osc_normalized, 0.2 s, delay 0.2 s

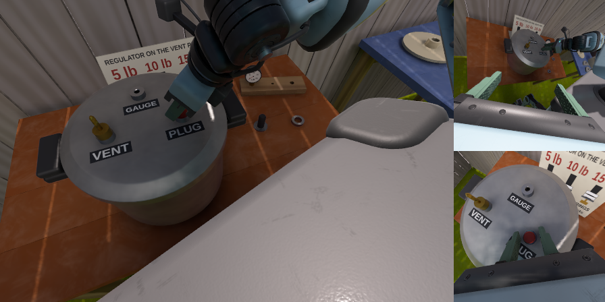R 464 -139 253, 48 29 -83, 51 -86 0, 38. L 273 239 478, 44 -62 -65, -59 -75 31, 110. Base. Head -36 57. Camera 183 -41 539, 44 -32 -84, -59 -81 0

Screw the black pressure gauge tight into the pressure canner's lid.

[0.118, -0.227, 0.079, 0.070, 0.042, -0.116, -0.59, 0.000, 0.000, 0.000, 0.000, 0.000, 0.000, -1.00, 0.000, 0.000, 0.000, 0.000, 0.000]
